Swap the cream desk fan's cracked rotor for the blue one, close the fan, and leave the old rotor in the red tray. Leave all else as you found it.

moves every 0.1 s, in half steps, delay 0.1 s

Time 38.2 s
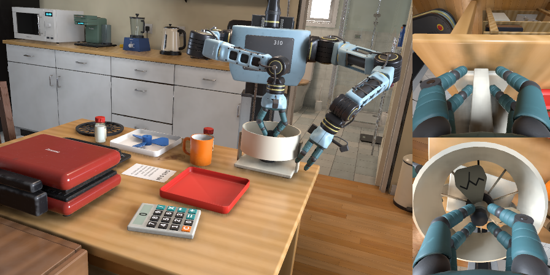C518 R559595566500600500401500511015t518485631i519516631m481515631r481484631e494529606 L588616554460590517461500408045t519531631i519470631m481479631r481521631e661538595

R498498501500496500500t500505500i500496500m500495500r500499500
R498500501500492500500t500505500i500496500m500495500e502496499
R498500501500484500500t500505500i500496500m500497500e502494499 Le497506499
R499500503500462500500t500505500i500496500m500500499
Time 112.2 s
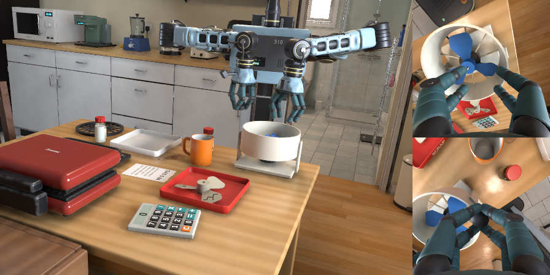C518 R537578577499600501448499586000t520495630i519506631m481504629r481493629e472524615 L573579560488599494558502419046t518531631i519469631m481469631r481530631e650513591

R620536439497466499500m500487493 L626516449485632538500
R603542445497468499500e608518458 L616542451490630541500
R582540456497474499500 L602566454497622540500
R555530471497482499500 L575586467500600532500
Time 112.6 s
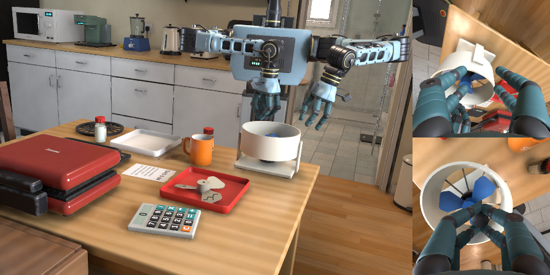C518 R555584568499600501434499575000t520495630i519506631m481504629r481493629e490526607 L592584552465594506489502401045t518531631i519469631m481469631r481530631e667524599

L544598482500566522500e493550492
L510592498498536512500e484536487
Rt499508497i500486493m500492496r500509496 L482576509
R499500503 L473550513
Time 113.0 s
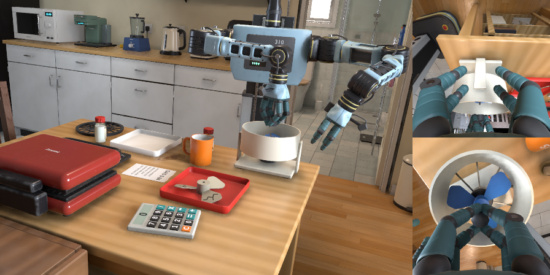C518 R559586566499600500431499572000t520494630i519506631m481504629r481493629e494527606 L596598550459590518461500408045t518531631i519469631m481469631r481530631e666531598

L478528511
hold
Rm500491496
hold
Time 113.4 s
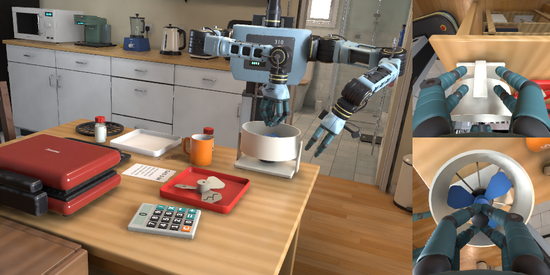C518 R559586566499600500431500572000t520494631i519506631m481504629r481492629e494527606 L594602551460590517460500408045t518531631i519469631m481469631r481530631e665533597

hold
Ri500485493
hold
R496498501 L496496501
